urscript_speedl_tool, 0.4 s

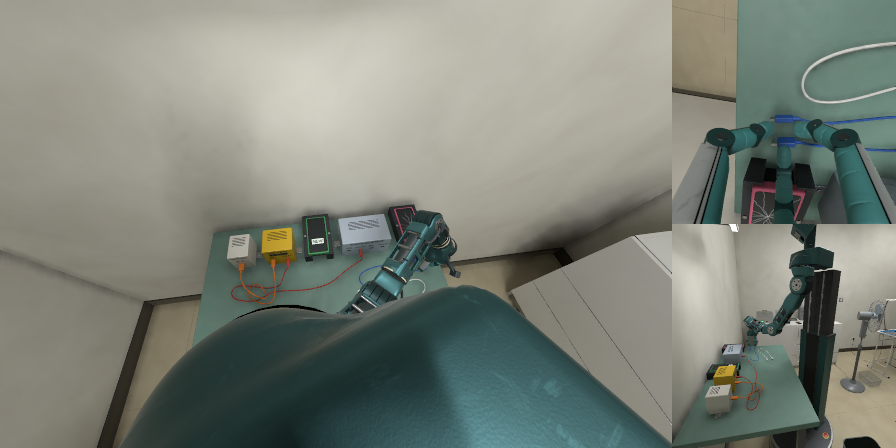R 315 738 317, 0 100 0, -98 -1 21, 28, tips 0 -22 153, 19 11 152, -19 11 153. Base. Head -38 57. Camera 783, 0 84 54, 100 0 0

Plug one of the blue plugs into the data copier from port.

speedl(in_tool([0.022, -0.014, 0.057, 0.00, 0.00, 0.00]), a=5)
rq_move(207)
set_thumb([0.000, 0.000, 0.000])
set_index([0.000, 0.000, 0.000])
set_middle([0.000, 0.000, 0.000])
set_base([0.000, 0.000, 0.000])
set_head([0.00, 0.00])
